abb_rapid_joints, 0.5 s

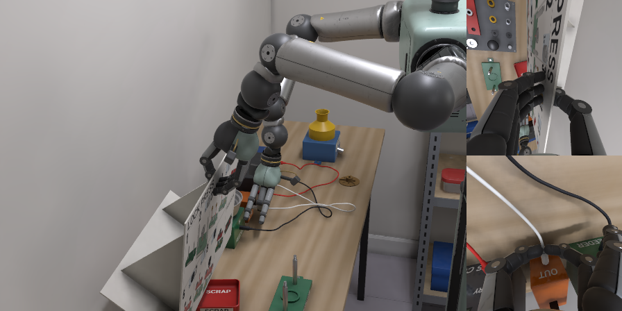R joints 83 22 -123 95 -44 -15 81, 503 -71 38, 15 15 -98, 20 96 18, 1, tips 0 -11 129, 23 94 136, 0 7 131, -23 95 136. L joints 138 73 -125 111 -74 4 -61, 549 420 399, 41 -5 -91, 90 -11 42, 0, tips 0 9 144, 23 -7 146, 0 -7 146, -23 -7 146. Torso joints 848. Base. Camera 336 1607 1056, 13 -89 -44, -99 -13 -4
T_ROB_R: MoveAbsJ [83.0,22.3,-122.7,95.1,-43.8,-14.6,81.5], vmax, fine, tool0;
T_ROB_R: g_MoveTo 0.8;
T_ROB_R: Set_thumb [0.0,-11.2,129.4];
T_ROB_R: Set_index [23.0,93.8,136.0];
T_ROB_R: Set_middle [0.0,7.3,131.1];
T_ROB_R: Set_ring [-23.0,94.5,135.8];
T_ROB_L: MoveAbsJ [137.8,73.2,-124.9,110.7,-74.4,4.0,-60.5], vmax, fine, tool0;
T_ROB_L: g_MoveTo 0.0;
T_ROB_L: Set_thumb [0.0,9.3,144.2];
T_ROB_L: Set_index [23.0,-6.6,145.9];
T_ROB_L: Set_middle [0.0,-6.7,145.9];
T_ROB_L: Set_ring [-23.0,-6.7,146.0];
Set_torso [847.8];
Set_base [0.0,0.0,0.0];

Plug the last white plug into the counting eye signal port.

T_ROB_R: MoveAbsJ [83.6,21.8,-122.7,92.4,-43.5,-13.1,80.4], vmax, fine, tool0;
T_ROB_R: g_MoveTo 0.0;
T_ROB_R: Set_thumb [0.0,-7.4,127.4];
T_ROB_R: Set_index [23.0,94.1,135.7];
T_ROB_R: Set_middle [0.0,1.8,128.1];
T_ROB_R: Set_ring [-23.0,93.8,136.1];
T_ROB_L: MoveAbsJ [137.7,73.1,-124.9,110.6,-74.0,3.9,-60.6], vmax, fine, tool0;
T_ROB_L: Set_thumb [0.0,-15.4,128.5];
T_ROB_L: Set_index [23.0,5.4,140.3];
T_ROB_L: Set_middle [0.0,5.2,140.3];
T_ROB_L: Set_ring [-23.0,5.3,140.3];
Set_base [0.1,0.0,0.0];
